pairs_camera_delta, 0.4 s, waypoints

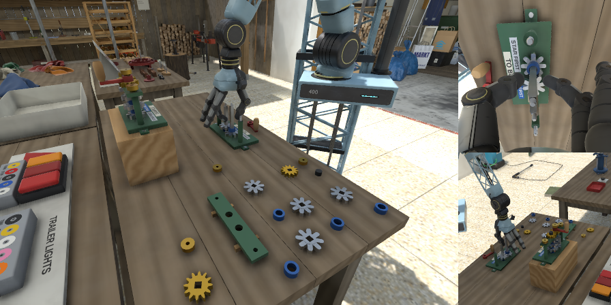R 7 -139 884, 2 85 52, -92 22 -33, 30, tips 0 -29 176, 30 105 172, 0 24 177, -30 100 174. Base. Camera 436, -2 -85 -52

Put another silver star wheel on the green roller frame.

position x=+10 y=-19 z=-79 rotation rx=+0.3 ry=+6.1 rz=+3.3 grip=+30 thumb thumb_x=+0 thumb_y=-14 thumb_z=+0 index index_x=+0 index_y=+17 index_z=-13 middle middle_x=+0 middle_y=+16 middle_z=+1 ring ring_x=+0 ring_y=+23 ring_z=-16 | base forward=+0 left=+0 turn_left=+0.0
